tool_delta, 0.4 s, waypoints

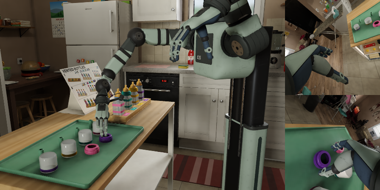R -167 393 1023, 0 100 1, 2 1 -100, 73, tips 12 -4 104, 20 82 105, 5 82 105, -8 34 55. L 121 48 622, 0 100 0, 96 0 26, 81, tips 13 10 103, 18 -89 104, 3 -90 105, -11 -90 102. Base. Camera 442, 0 23 97, 100 1 0

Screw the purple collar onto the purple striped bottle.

R500498517500500500490t501507500i500496500m500495500r500500500 L500500500500500500500 B500500500
